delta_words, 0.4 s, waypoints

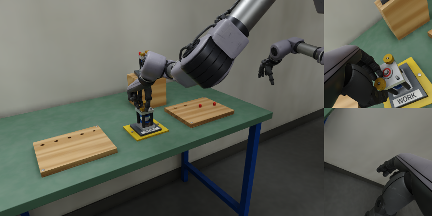R 570 420 1343, 20 97 10, -17 -7 98, 96, tips 15 -12 123, 26 105 124, 5 106 125, -16 106 122, -40 102 103. L -87 395 932, 0 100 0, 61 0 -80, 29, tips 15 -24 124, 22 -68 125, 5 -68 125, -11 -40 64, -27 -38 57. Base. Camera 1365, -1 40 92, 100 3 0

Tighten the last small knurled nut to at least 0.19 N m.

R right 0t500500500i500500500r500500500 L right 0 tipaway 0 close 9t500496500i500505500m500504500r500500501l500500501
